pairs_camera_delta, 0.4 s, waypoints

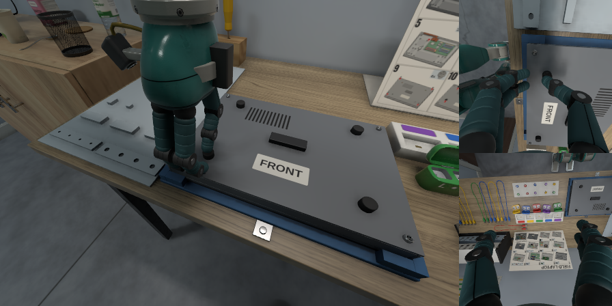R 469 -201 -155, 0 66 75, -93 -28 24, 126, tips 0 -75 146, 12 74 147, -12 74 147. L -40 -1 232, -1 69 73, 37 -67 64, 19, tips 0 19 146, 12 -17 146, -12 -17 146. Base. Head 22 49. Camera 236, 0 -66 -75

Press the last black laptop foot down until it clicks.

R: position x=+0 y=+0 z=+0 rotation rx=+0.1 ry=+0.0 rz=+0.1 | L: position x=+0 y=+11 z=+11 grip=+1 thumb thumb_x=+0 thumb_y=+0 thumb_z=+0 index index_x=+0 index_y=+0 index_z=+0 middle middle_x=+0 middle_y=+0 middle_z=+0 | base forward=+0 left=+0 turn_left=+0.0
